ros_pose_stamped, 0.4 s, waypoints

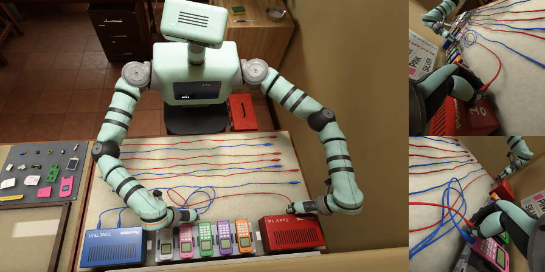R 575 -58 53, -1 0 -100, 0 100 0, 5, tips 14 30 104, 20 48 106, 6 48 105. L 577 337 53, 0 0 -100, 0 100 0, 5, tips 13 -30 104, 19 -48 106, 6 -48 105. Base. Camera 725 -45 892, -51 7 -86, 8 100 4
right_pose: {position: {x: 0.5750, y: -0.0579, z: 0.0532}, orientation: {x: 0.000, y: -1.000, z: -0.001, w: 0.006}}
right_gripper: {position: 0.0053}
right_thumb: {thumb_x: 0.0140, thumb_y: 0.0304, thumb_z: 0.1039}
right_index: {index_x: 0.0203, index_y: 0.0483, index_z: 0.1059}
right_middle: {middle_x: 0.0060, middle_y: 0.0482, middle_z: 0.1050}
left_pose: {position: {x: 0.5771, y: 0.3372, z: 0.0534}, orientation: {x: 0.000, y: -1.000, z: -0.001, w: 0.001}}
left_gripper: {position: 0.0051}
left_thumb: {thumb_x: 0.0135, thumb_y: -0.0305, thumb_z: 0.1039}
left_index: {index_x: 0.0194, index_y: -0.0480, index_z: 0.1056}
left_middle: {middle_x: 0.0061, middle_y: -0.0483, middle_z: 0.1054}
base: {forward: 0.0000, left: 0.0000, turn_left: 0.000}

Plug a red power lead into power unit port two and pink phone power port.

right_pose: {position: {x: 0.5753, y: -0.0577, z: 0.0525}, orientation: {x: -0.001, y: -1.000, z: 0.000, w: 0.006}}
right_gripper: {position: 0.0000}
right_thumb: {thumb_x: 0.0140, thumb_y: 0.0344, thumb_z: 0.1029}
right_index: {index_x: 0.0203, index_y: 0.0463, index_z: 0.1049}
right_middle: {middle_x: 0.0060, middle_y: 0.0462, middle_z: 0.1040}
left_pose: {position: {x: 0.5787, y: 0.3379, z: 0.0523}, orientation: {x: 0.004, y: -1.000, z: 0.000, w: 0.002}}
left_gripper: {position: 0.0000}
left_thumb: {thumb_x: 0.0135, thumb_y: -0.0344, thumb_z: 0.1029}
left_index: {index_x: 0.0194, index_y: -0.0460, index_z: 0.1046}
left_middle: {middle_x: 0.0051, middle_y: -0.0453, middle_z: 0.1044}
